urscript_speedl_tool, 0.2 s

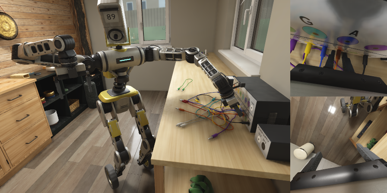R -320 247 684, 0 100 0, 85 0 53, 110. L 487 466 806, 54 83 -12, -21 0 -98, 23. Base. Camera 507, -2 38 92, 100 6 0

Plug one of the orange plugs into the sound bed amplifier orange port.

speedl(in_tool([0.000, 0.000, 0.000, 0.00, 0.00, 0.00]), a=5) # right
rq_move(0) # right
speedl(in_tool([0.002, -0.005, -0.005, 0.00, 0.00, 0.00]), a=5) # left
rq_move(200) # left
set_base([0.000, 0.000, 0.00])
